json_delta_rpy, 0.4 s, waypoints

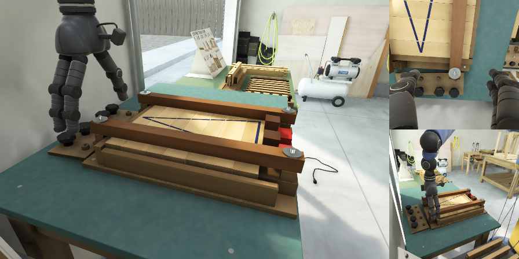R 840 50 127, 0 0 -100, -26 96 0, 152, tips 0 -90 177, 15 89 178, -15 89 178. Base. Camera 416 316 310, 49 -74 -46, -83 -55 1

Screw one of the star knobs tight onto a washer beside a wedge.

{"arm": {"position": {"x": 8.1, "y": 2.5, "z": 1.2}, "rotation": {"roll": 0.1, "pitch": 0.1, "yaw": 6.8}, "grip": 0.81, "thumb": {"thumb_x": 0.0, "thumb_y": 15.8, "thumb_z": -0.9}, "index": {"index_x": 0.0, "index_y": -20.2, "index_z": -0.4}, "middle": {"middle_x": 0.0, "middle_y": -19.5, "middle_z": -0.8}}}
